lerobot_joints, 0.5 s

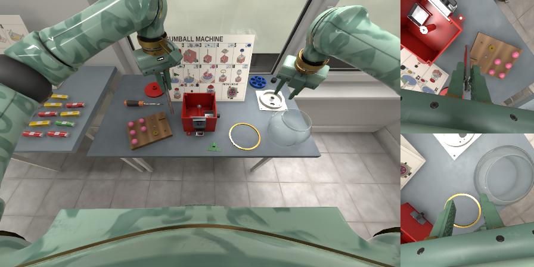R joints 86 55 -71 108 113 -120 -60, 519 -304 220, 18 -10 -98, -50 -87 0, 40. L joints 92 25 -71 93 133 -135 146, 517 112 252, -1 1 -100, -51 86 1, 12. Torso joints 280. Base. Head 0 60. Camera 157 -1 559, 50 0 -86, -1 -100 0
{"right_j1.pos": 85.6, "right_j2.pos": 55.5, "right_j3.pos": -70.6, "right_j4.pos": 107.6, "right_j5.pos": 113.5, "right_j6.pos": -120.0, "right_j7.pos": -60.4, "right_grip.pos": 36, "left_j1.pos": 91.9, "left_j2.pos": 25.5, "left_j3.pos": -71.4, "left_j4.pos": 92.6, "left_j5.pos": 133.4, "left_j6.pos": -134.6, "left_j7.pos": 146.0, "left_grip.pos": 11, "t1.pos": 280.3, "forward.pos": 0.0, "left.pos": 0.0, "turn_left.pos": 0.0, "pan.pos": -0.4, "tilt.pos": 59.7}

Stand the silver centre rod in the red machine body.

{"right_j1.pos": 85.5, "right_j2.pos": 55.5, "right_j3.pos": -70.6, "right_j4.pos": 107.7, "right_j5.pos": 113.4, "right_j6.pos": -119.9, "right_j7.pos": -60.5, "right_grip.pos": 36, "left_j1.pos": 96.2, "left_j2.pos": 4.7, "left_j3.pos": -73.2, "left_j4.pos": 65.9, "left_j5.pos": 127.3, "left_j6.pos": -131.5, "left_j7.pos": 150.3, "left_grip.pos": 0, "t1.pos": 280.9, "forward.pos": 0.1, "left.pos": 0.0, "turn_left.pos": 0.0, "pan.pos": -0.4, "tilt.pos": 59.7}
